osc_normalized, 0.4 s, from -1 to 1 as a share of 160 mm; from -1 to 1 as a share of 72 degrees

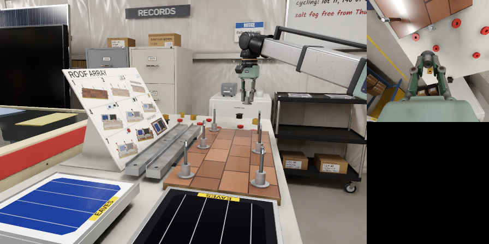R 410 659 1020, 0 0 -100, 0 100 0, 21. Base. Camera -613 271 1157, 80 56 -22, 57 -82 0

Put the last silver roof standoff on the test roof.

[-0.266, -0.352, -0.003, 0.000, 0.000, 0.000, 0.76, 0.000, 0.000, 0.000]
